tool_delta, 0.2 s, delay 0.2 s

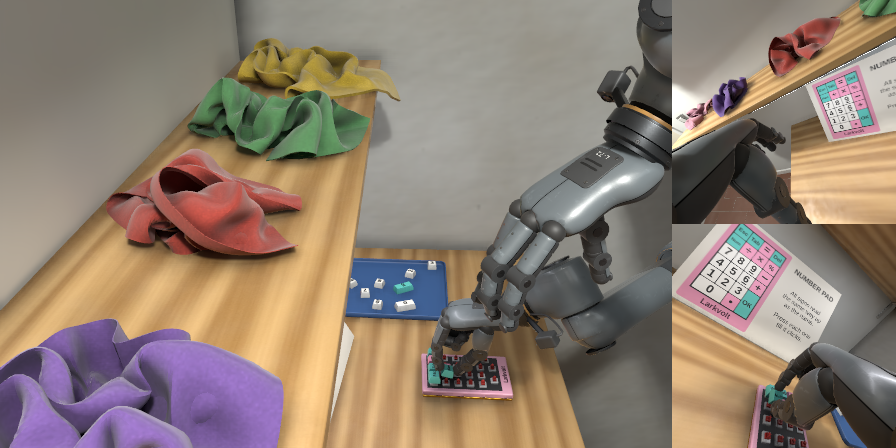R 159 660 774, -26 96 3, -90 -25 36, 3, tips 17 32 124, 25 60 125, 6 44 72, -13 40 65. L 181 322 482, 0 100 0, 95 0 32, 96, tips 17 13 122, 29 -106 123, 6 -107 125, -18 -107 121. Camera 715, -1 47 88, 100 3 0

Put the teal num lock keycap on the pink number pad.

R499497511500500500497t500502499i500498499m500500500r500500500 L500500500500500500500
